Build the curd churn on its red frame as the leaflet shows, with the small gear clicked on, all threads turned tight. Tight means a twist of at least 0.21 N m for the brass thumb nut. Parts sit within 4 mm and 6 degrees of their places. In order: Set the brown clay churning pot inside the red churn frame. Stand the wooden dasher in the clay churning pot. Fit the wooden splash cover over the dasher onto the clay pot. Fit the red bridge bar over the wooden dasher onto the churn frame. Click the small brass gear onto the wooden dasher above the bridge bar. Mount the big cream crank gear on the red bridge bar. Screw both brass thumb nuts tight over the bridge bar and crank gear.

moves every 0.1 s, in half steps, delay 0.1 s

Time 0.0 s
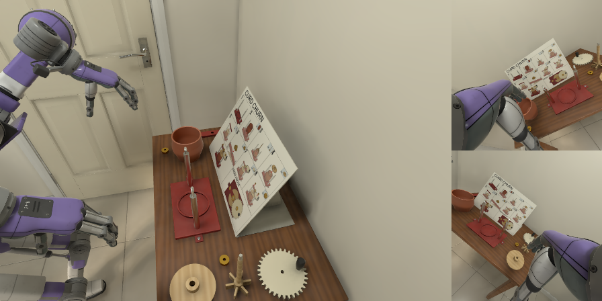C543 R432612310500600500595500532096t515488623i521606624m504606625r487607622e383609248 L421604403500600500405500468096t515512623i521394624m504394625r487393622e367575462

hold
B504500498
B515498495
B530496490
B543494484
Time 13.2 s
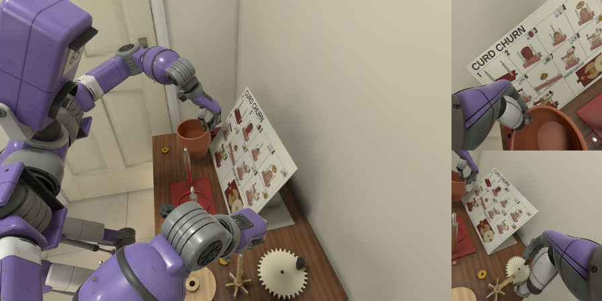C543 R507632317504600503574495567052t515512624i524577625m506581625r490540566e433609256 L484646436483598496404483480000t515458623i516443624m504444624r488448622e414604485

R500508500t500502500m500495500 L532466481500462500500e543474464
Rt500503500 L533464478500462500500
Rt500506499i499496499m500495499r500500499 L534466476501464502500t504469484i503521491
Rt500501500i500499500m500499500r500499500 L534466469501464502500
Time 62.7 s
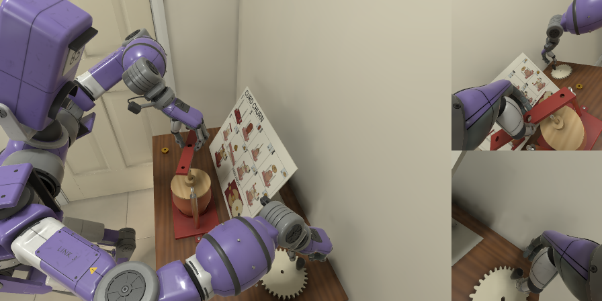C543 R550664328497600499598503522045t515516624i523577625m506577625r490540566e463615285 L475625388500600500400500507024t515475624i524435625m507435625r490457556e432585464

L492512465500466500500e526478440
L490510472500470500500e519482451
L494506483500482500500
L498502494500494500500
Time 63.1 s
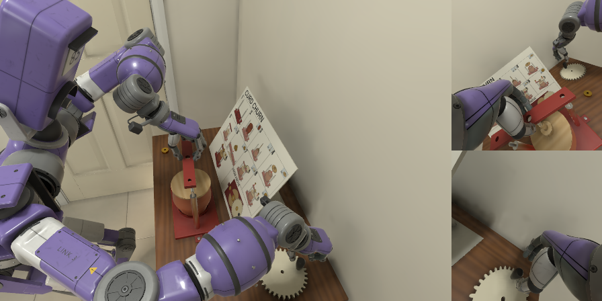C543 R550665328497600499598503522045t515516624i523577625m506577625r490540566e463615285 L473628381500600500402500481024t515475624i524435625m507435625r490457556e438581451

hold
hold
L503504501
L503508501
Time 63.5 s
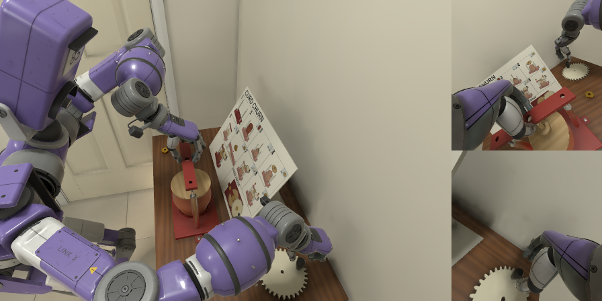C543 R550665329497600499598503522045t515516624i523577625m506577625r490540566e463615285 L473629380500600500402500479024t515475624i524435625m507435625r490457556e438580450

L503510501
L500508500
hold
L500502500
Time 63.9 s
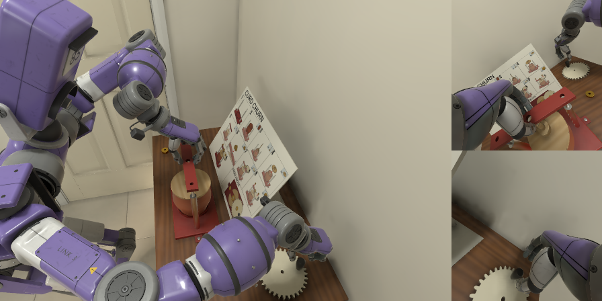C543 R550665328497600499598503522045t515516624i523577625m506577625r490540566e463615285 L474631380500600500402500479024t515475624i524435625m507435625r490457556e439582450

hold
L500500500
hold
L500502500500498500500
L500506500
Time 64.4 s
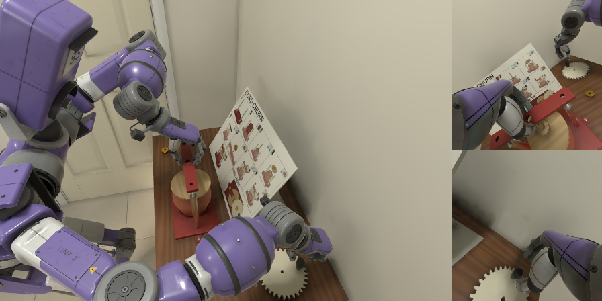C543 R550665328497600499598503522045t515516624i523577625m506577625r490540566e463615285 L474631380500600500402500479024t515475624i524435625m507435625r490457556e439582450

L500510500
L499510498
hold
L500500500
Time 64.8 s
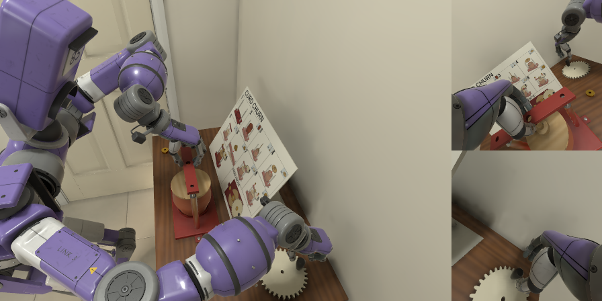C543 R550665328497600499598503522045t515516624i523577625m506577625r490540566e463615285 L474633380500600500402500478024t515475624i524435625m507435625r490457556e439583450

hold
hold
L500502500
L500506500
L498508501
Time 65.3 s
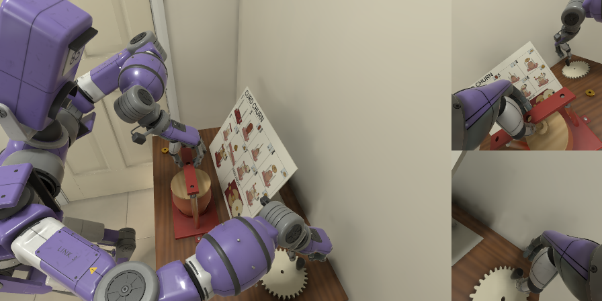C543 R550665328497600499598503522045t515516624i523577625m506577625r490540566e463615285 L474634380500600500402500478024t515475624i524435625m507435625r490457556e440583450

L498508501
hold
hold
hold
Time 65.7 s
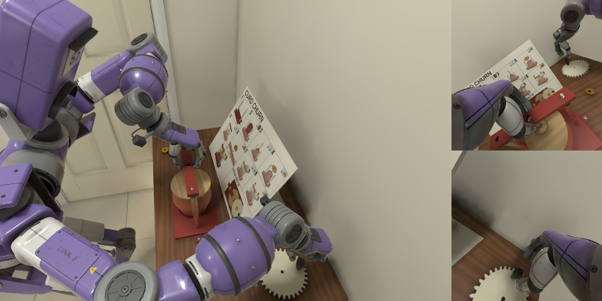C543 R550665328497600499598503522045t515516624i523577625m506577625r490540566e463615285 L474635380500600500402500478024t515475624i524435625m507435625r490457556e440584450

L502506499
L502514499
L500518500500502500500
L498518501
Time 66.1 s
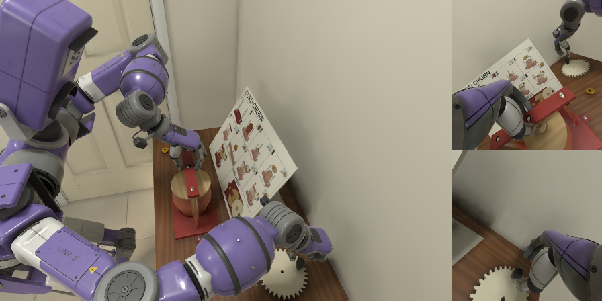C543 R550665328497600499598503522045t515516624i523577625m506577625r490540566e463615285 L474637380500600500402500478024t515475624i524435625m507435625r490457556e440585450

L500518500
L500514500
L500508500
hold
